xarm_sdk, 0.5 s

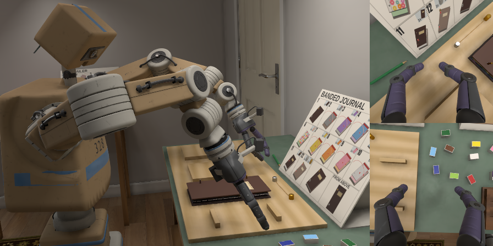R 461 -391 89, 44 0 -90, 1 -100 0, 102, tips 0 -59 146, 0 59 147. L 617 48 67, 43 -36 -83, -64 -77 0, 31, tips 0 24 146, 0 -24 147. Base. Camera 247 -1154 465, 10 97 -22, 99 -11 -6
right.set_servo_cartesian([461.0, -390.7, 89.1, 179.7, -25.9, 0.6])
right.set_gripper_position(685)
right.move_thumb(0.0, -59.4, 146.4)
right.move_index(0.0, 58.9, 147.1)
left.set_servo_cartesian([617.5, 47.6, 66.9, -179.9, -34.0, -40.0])
left.set_gripper_position(212)
left.move_thumb(0.0, 24.1, 145.7)
left.move_index(0.0, -23.9, 146.7)
base.move(0.0, 0.0, 0.0)

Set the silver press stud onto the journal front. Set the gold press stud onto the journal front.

right.set_servo_cartesian([461.8, -389.6, 89.5, 179.6, -26.3, 0.6])
right.set_gripper_position(688)
right.move_thumb(0.0, -59.6, 146.4)
right.move_index(0.0, 59.3, 147.0)
left.set_servo_cartesian([617.6, 48.0, 66.8, -180.0, -34.1, -40.0])
left.move_index(0.0, -23.8, 146.9)
base.move(1.4, -101.5, 0.2)
